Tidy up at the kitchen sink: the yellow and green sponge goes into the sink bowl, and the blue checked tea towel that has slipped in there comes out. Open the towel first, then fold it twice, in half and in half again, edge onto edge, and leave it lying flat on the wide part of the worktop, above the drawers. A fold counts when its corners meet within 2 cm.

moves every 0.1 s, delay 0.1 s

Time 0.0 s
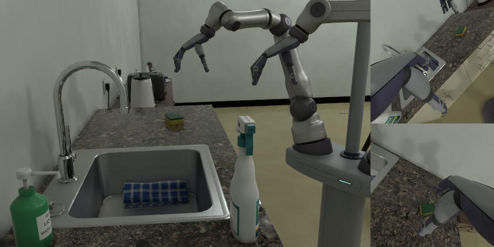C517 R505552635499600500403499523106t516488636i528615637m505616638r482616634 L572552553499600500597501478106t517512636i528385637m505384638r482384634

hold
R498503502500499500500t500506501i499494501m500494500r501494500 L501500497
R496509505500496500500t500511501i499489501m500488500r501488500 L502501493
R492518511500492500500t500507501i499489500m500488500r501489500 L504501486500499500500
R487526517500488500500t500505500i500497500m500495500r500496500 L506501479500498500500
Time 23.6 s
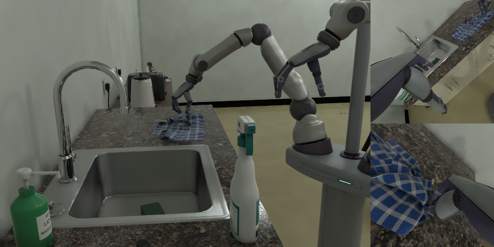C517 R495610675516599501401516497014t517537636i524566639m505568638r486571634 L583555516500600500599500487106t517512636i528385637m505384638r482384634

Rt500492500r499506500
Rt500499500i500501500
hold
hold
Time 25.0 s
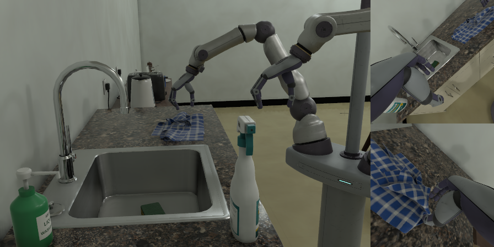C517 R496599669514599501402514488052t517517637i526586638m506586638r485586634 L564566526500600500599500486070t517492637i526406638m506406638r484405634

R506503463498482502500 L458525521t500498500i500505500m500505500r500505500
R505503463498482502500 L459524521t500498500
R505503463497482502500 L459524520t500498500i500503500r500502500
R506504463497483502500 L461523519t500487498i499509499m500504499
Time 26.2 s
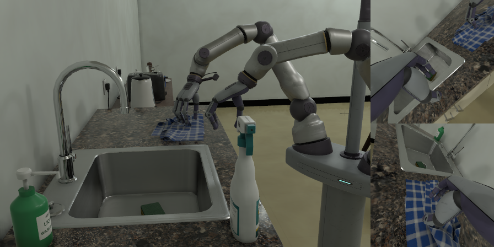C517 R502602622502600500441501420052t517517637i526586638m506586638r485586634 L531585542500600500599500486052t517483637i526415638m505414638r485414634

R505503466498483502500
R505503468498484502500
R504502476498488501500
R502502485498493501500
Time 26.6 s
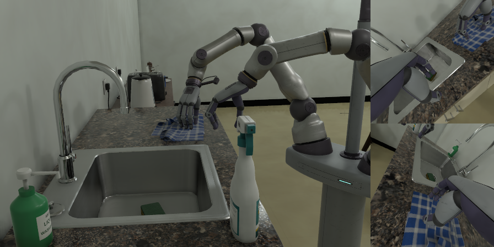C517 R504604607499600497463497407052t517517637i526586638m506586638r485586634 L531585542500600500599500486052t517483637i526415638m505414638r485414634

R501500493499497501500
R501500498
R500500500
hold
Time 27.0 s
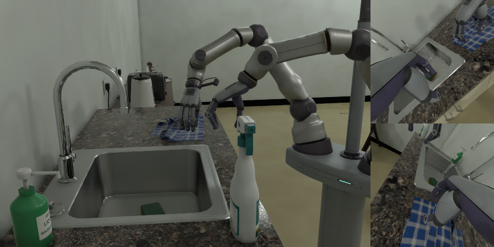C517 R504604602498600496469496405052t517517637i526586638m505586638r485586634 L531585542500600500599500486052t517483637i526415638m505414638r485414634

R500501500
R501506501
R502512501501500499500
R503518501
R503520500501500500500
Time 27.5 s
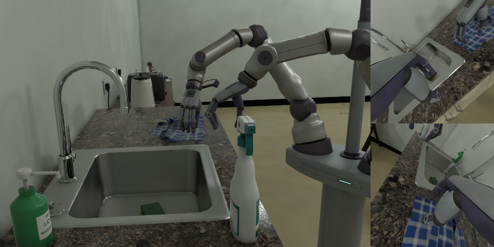C517 R505607603499600497469497405052t517517637i526586638m506586638r485586634 L531585542500600500599500486052t517483637i526415638m506414638r485414634

R502519500
R501515500
R501514501
R501516500
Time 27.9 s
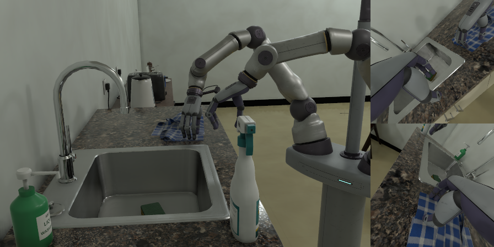C517 R505612603499600498468498405052t517518637i526586638m505586638r485586634 L531585542499600500599501486052t517483637i526415638m505414638r485414634

hold
hold
R501511499
R501508499t498499501
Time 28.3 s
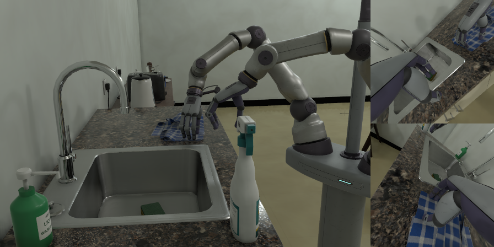C517 R505613603499600500468499405051t517518636i526586638m505586638r485586634 L531585542499600500599501486052t517483637i526415638m505414638r485414634

R501507500
Rt498499500
hold
hold
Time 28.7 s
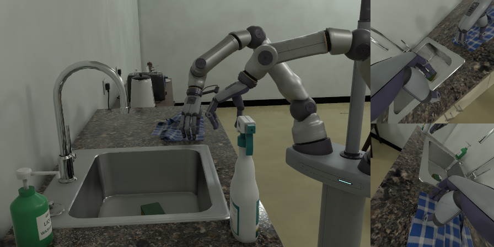C517 R505612603499600499469499405051t517518637i526586638m505586638r485586634 L531585542500600500599501486052t517483637i526415638m505414638r485414634

Rt499504501i499494500m500495500r500495500
hold
Ri499494500m500495500r500495500
Rt500505500i499493500m500495500r501494500
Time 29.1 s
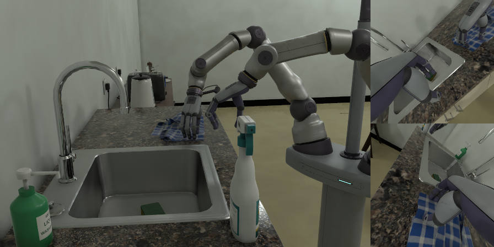C517 R505612603499600499468499405046t517519637i525580638m505582638r485582634 L531585542500600500599501486052t517483637i526415638m506414638r485414634

Rt499506500i499493500m500495500r501494500
Ri499493500m500495500r501494500
Rt499501500i499493500m500495500r501494500
Ri499493500m500495500r501494500
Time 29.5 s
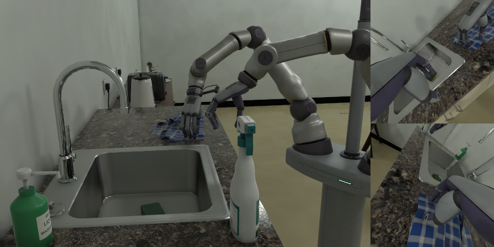C517 R505612603499600499468499405038t517519637i524572638m506576638r486574634 L531585542500600500599501486052t517483637i526415638m506414638r485414634

Ri499493500m500495500r501494500
Ri499493500m500495500r501494500
Ri499493500m500495500r501494500
Ri499493500m500494500r501494500
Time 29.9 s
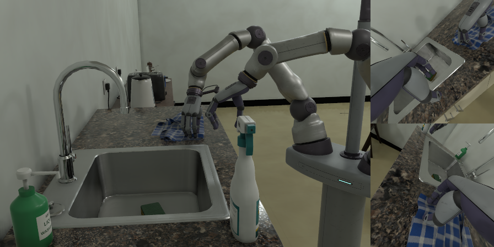C517 R505612603499600499468499405030t517519637i523562639m506569638r487566634 L531585542500600500599501486052t517483637i526415638m505414638r485414634

Ri499492499m500494500r501494500
Ri499492499m500494500r501494500
Rm500494500r501494500
Rm500494500r501494500
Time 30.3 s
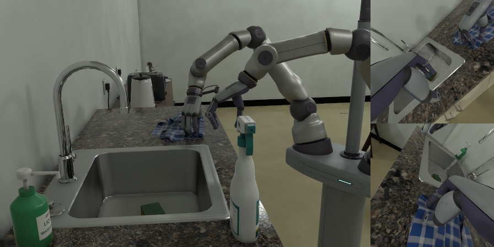C517 R505612603499600499468499405022t517519637i523553638m506561638r488558634 L531585542500600500599501486052t517483637i526415638m506414638r485414634

Rm500494500r500495499
Rm500494500
Rm500494500r500498500
Rt500522497i499492497m500496498
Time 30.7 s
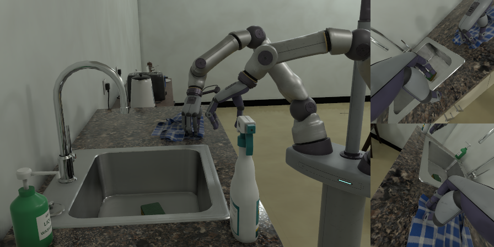C517 R505612603499600499468499405018t517519637i522552637m506554638r488553634 L531585542500600500599501486052t517483637i526415638m506414638r485414634

Rt502536491i499484493m500493495
Rt504546484i498480489m500490493
Ri499485491m500491495
Ri499484491
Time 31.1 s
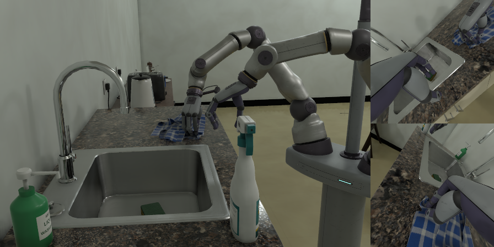C517 R505613603499600499469498405000t516532636i522547635m506551636r488552634 L531585542500600500599501486052t517483637i526415638m506414638r485414634

Rt504535486m500490495
Rt504535486
Rt504536486
R501505498
R501503498
R500497500t504536485
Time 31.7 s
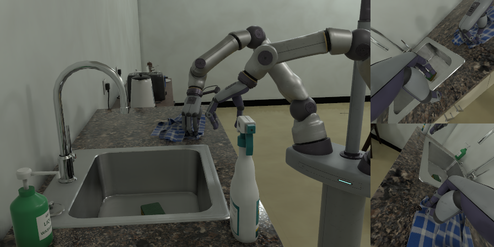C517 R505612603499600498469498405000t517534636i522549636m506551637r488552634 L531585542500600500599500486052t517483637i526415638m505414638r485414634

R500489502
R500480507500502500500t504536485
R499472514501505499500
R498467521501507499500
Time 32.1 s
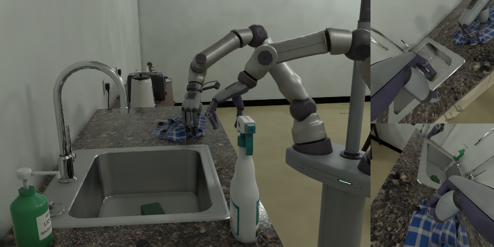C517 R505606605499600498467498406000t517534636i522550636m506551637r488552634 L531585542500600500599500486052t517483637i526415638m505414638r485414634

R497467525501507500500
R498471523501506500500
R499480516501505499500
R499489509
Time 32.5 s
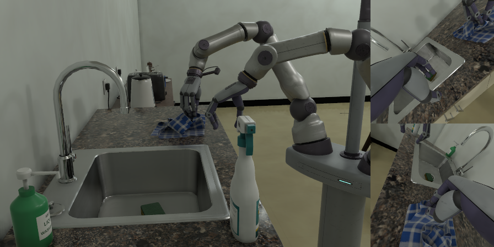C517 R505593615500600499458499409000t517535636i522550636m506551637r488552634 L531585542500600500599500486052t517483637i526415638m506414638r485414634

R499496504
hold
hold
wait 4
R500494505500502500500
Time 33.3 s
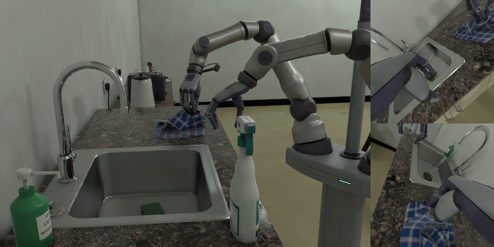C517 R505592616500600500457500410000t517535636i522550636m505551637r488552634 L531585542500600500599500486052t517483637i526415638m506414638r485414634

R499487511500504500500
R498478520500507500500
R497471528501510500500
R498469536501512500500
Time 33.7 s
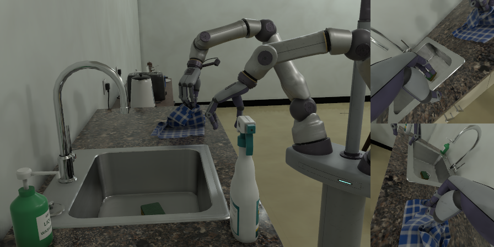C517 R504585623500600500450500414000t517535636i522550636m505551637r488552634 L531585542500600500599500486052t517483637i526415638m505414638r485414634

R498473539500514500500 L499500501
R498478543500516500500 L498501505
R497483545500517500500 L496503512500500501500
R497486546501518500500 L491506524500499502500
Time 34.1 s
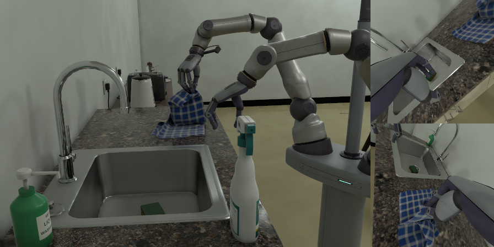C517 R503573643500600499430500429000t516535636i522550636m505551637r488552634 L530586545499600501599501486052t517483637i526415638m505414638r485414634

R498486546501518500500 L486509534501497503500
R498486547501518500500 L483511543501497504500
R498487546501518500500 L482511545501497505500
R497490547500519500500 L482512548502497505500
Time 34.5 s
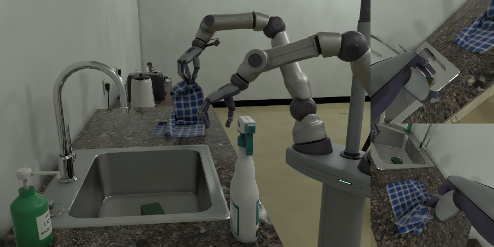C517 R503568661500600500415500448000t516535636i522550636m505551637r488552634 L524589559495600501599506490052t517483637i526415638m505414638r485414634

R497494547500519500500 L482511548502496505500
R498499548501518500500 L482511548502496504500
R499503548501518500500 L481512548502497504500
R499507548501518500500 L481511547502497505500
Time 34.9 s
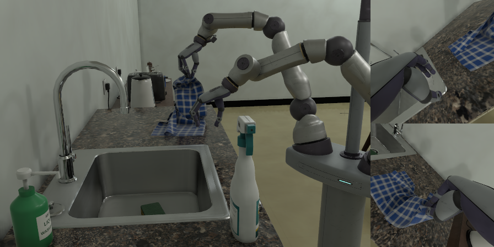C517 R502566684500600499403500476000t516535636i522550636m506551637r488552634 L515595583488599504599513496052t517483637i526414638m506414638r485414634

R498507548501518500500 L482511547502497505500
R499507548501518500500 L482511547502497505500
R499508548501518500500 L481512546502497505500
R499508547501517500500 L482511543501497505500
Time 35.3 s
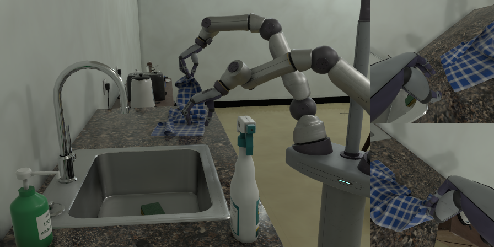C517 R502569705500600500400500504000t516535636i522550636m505551637r488552634 L507600604481598506598519501052t517483637i526414638m505414638r485414634

R499507542501515500500 L485509537501497504500
R499505532501512500500 L490505526501498503500
R499503520500508500500 L494503514501499502500
R500501510 L497501506
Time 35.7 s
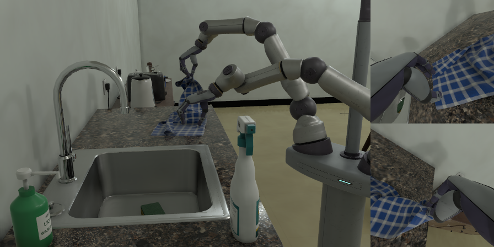C517 R502572719500600500402500520000t515535636i522550636m506551637r488552634 L503602615477597506597523504052t517483637i526414638m505414638r485414634

R500500503501501500500 L499501502
hold
hold
hold
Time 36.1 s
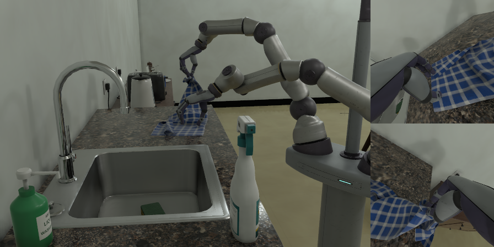C517 R502572720500600500403500522000t515535636i522550636m506551637r488552634 L502603616476597507597524505052t517483637i526414638m506414638r485414634

hold
hold
hold
hold
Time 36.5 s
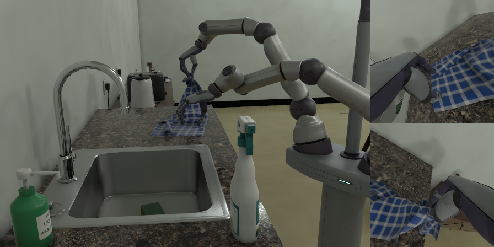C517 R502572720500600500403500522000t515535636i522550636m505551637r488552634 L502603616476597507597524505052t517483637i526414638m505414638r485414634

hold
hold
hold
hold
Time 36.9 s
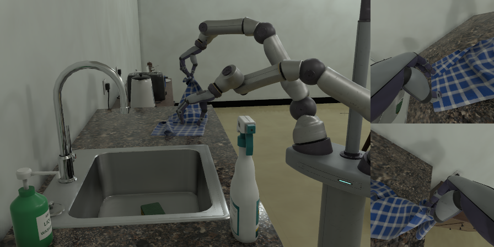C517 R502572720500600500403500522000t515535636i522550636m505551637r488552634 L502603616476597507597524505052t517483637i526414638m505414638r485414634

hold
hold
hold
hold
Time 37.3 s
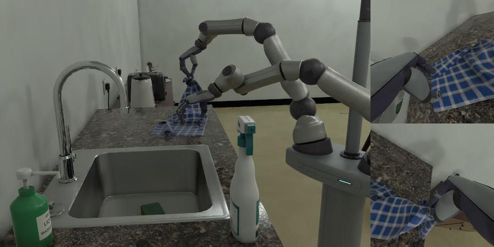C517 R502572720500600500403500522000t515535636i522550636m505551637r488552634 L502603616476597507597524505052t517483637i526414638m506414638r485414634

hold
hold
hold
hold
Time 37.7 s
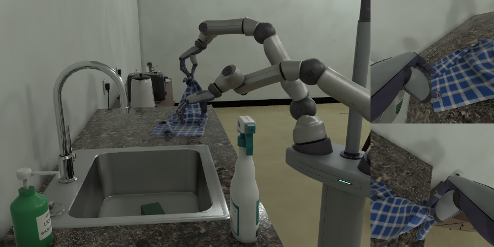C517 R502572720500600500403500522000t515535636i522550636m505551637r488552634 L502603616476597507597524505052t517483637i526414638m505414638r485414634

L498506500500500499500
L497512501499500498500
L497519502499500497500
L498521502499500496500
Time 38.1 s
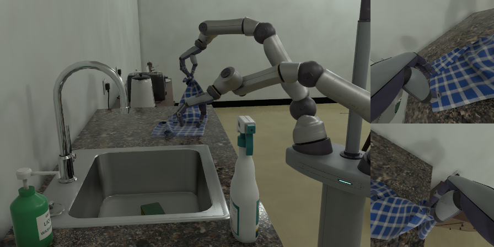C517 R502572720500600500403500522000t515535636i522550636m505551637r488552634 L501607616479598506598521504052t517483637i526414638m505414638r485414634

L498520500
L499516500
L500516500
L499518500
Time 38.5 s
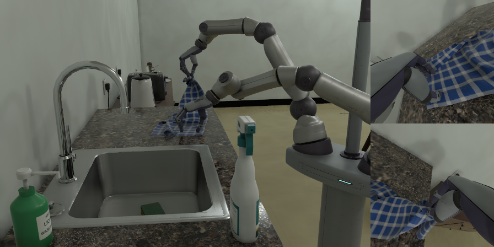C517 R502571720500600500403500522000t515535636i522550636m506551637r488552634 L501611616481598506598519504051t516482636i526414638m505414638r485414634

L498518500
Lt501503501
Lt501504502
Lt501505502
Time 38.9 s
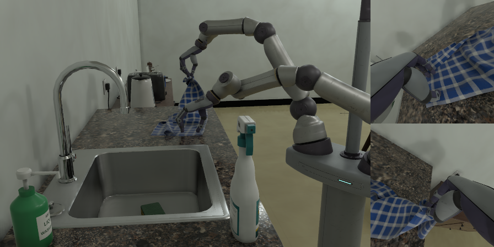C517 R502571720500600500403500522000t515535636i522550636m506551637r488552634 L502611617482598506598518504048t516479636i526414638m506414638r485414634

Lt501506502
Lt501507502
L496517499t501508502
L496513499t502509501
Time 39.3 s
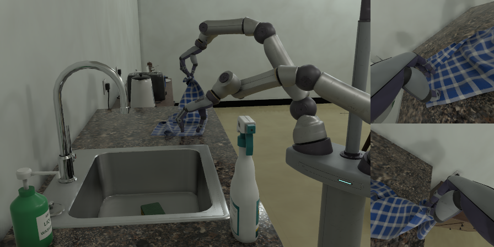C517 R502571720500600500403500522000t515535636i522550636m505551637r488552634 L502611617482598506598518504048t516479637i526414638m505414638r485414634

L496508499t502510501
L496507500t501511501
Lt501511501
hold
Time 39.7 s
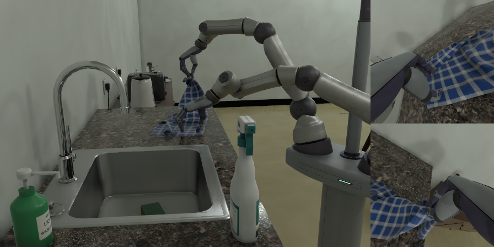C517 R502571720500600500403500522000t515535636i522550636m506551637r488552634 L502611616482598506598518504050t517481637i526414638m506414638r485414634

Lt501510500
hold
Lt500510500
Lt500501500i500504500m500503500r500504500
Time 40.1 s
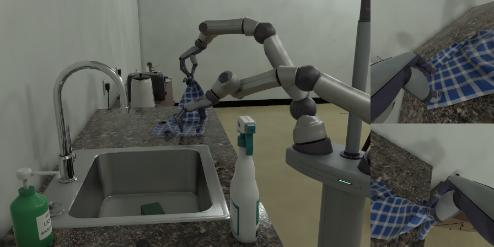C517 R502571720500600500403500522000t515535636i522550636m506551637r488552634 L501611616481598506598519504052t517483637i526414638m506414638r485414634

Lt500497500i499505500m500505500r500505500
Lt500496500i499505500m500505500r500505500
Lt500496500i499506500m500505500r500505500
Lt500496500i499506500m500505500r500505500
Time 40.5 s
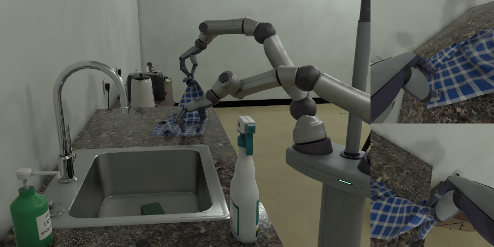C517 R502571720500600500403500522000t515535636i522550636m505551637r488552634 L502611616481598505598518504042t516479637i525421638m506420638r486420634

Lt500496500i499506500m500505500r500505500
Lt500497500i499506500m500505500r500506500
Lt500497500i499506500m500505500r500505500
Lt500497500i499506500m500505500r500506500
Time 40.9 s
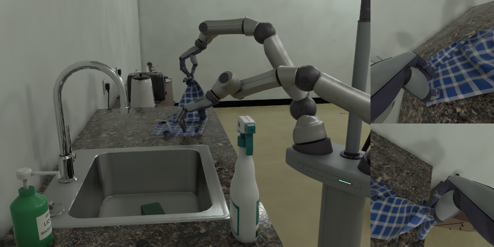C517 R502571720500600500403500522000t515535636i522550636m506551637r488552634 L502611616481598505598518504032t516475636i524428638m506426638r486426634

Li499506500m500505500r500505500
Lt500497501i499506500m500505500r500506500
Lt500497501i499506500m500505500r500506500
Lt500497501i499506500m500505500r500506500
